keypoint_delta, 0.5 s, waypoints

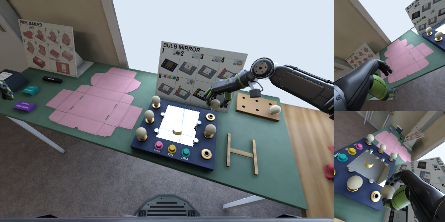R 217 472 414, 0 100 -1, -94 1 34, 37, tips 15 21 124, 24 72 125, 7 74 125, -10 43 56, -22 42 51. L -483 302 264, 1 100 1, -19 1 -98, 45, tips 15 -16 125, 24 -77 125, 6 -77 125, -10 -40 66, -22 -39 59. Base. Head 0 52. Camera 611, 0 79 62, 100 0 0

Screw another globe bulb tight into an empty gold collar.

R501519499485501505512501495t502516497i499493499m500494498r500500500l500500500 L501500500500499503499499494t500500500i500500500m500501500r500500499l500500500 B500500500
